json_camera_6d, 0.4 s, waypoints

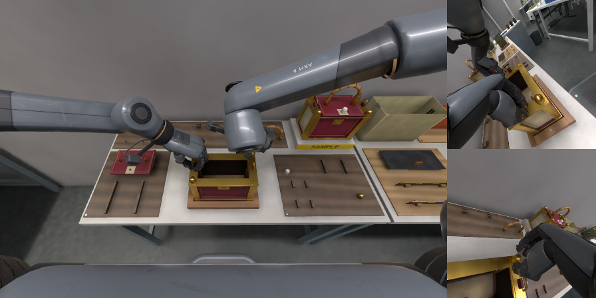R 90 6 564, 0 58 82, 61 -65 46, 23, tips 17 27 123, 25 67 124, 6 66 124, -13 41 63. L -88 51 547, 0 57 82, -100 0 0, 0, tips 17 -38 123, 24 -53 124, 6 -53 124, -14 -43 56. Base. Head 0 55. Camera 1404, 0 -57 -82
{"right": {"position": [0.090, 0.006, 0.564], "rotation": [-0.792, -0.500, 0.350, 0.610, -0.648, 0.456], "gripper": 0.023, "thumb": [0.017, 0.027, 0.123], "index": [0.025, 0.067, 0.124], "middle": [0.006, 0.066, 0.124], "ring": [-0.013, 0.041, 0.063]}, "left": {"position": [-0.088, 0.051, 0.547], "rotation": [0.002, 0.822, -0.570, -1.000, 0.004, 0.003], "gripper": 0.000, "thumb": [0.017, -0.038, 0.123], "index": [0.024, -0.053, 0.124], "middle": [0.006, -0.053, 0.124], "ring": [-0.014, -0.043, 0.056]}, "base": [0.000, 0.000, 0.000], "head": [-0.001, 0.960]}

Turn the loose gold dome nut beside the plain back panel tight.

{"right": {"position": [0.092, 0.005, 0.562], "rotation": [-0.988, 0.128, -0.088, -0.155, -0.809, 0.567], "gripper": 0.024, "thumb": [0.017, 0.027, 0.123], "index": [0.025, 0.067, 0.124], "middle": [0.006, 0.067, 0.124], "ring": [-0.013, 0.040, 0.066]}, "left": {"position": [-0.088, 0.053, 0.552], "rotation": [0.007, 0.820, -0.572, -1.000, 0.006, -0.003], "gripper": 0.000, "thumb": [0.025, -0.076, 0.101], "index": [0.022, -0.033, 0.114], "middle": [0.006, -0.035, 0.114], "ring": [-0.013, -0.043, 0.056]}, "base": [0.000, 0.000, 0.000], "head": [0.001, 0.960]}
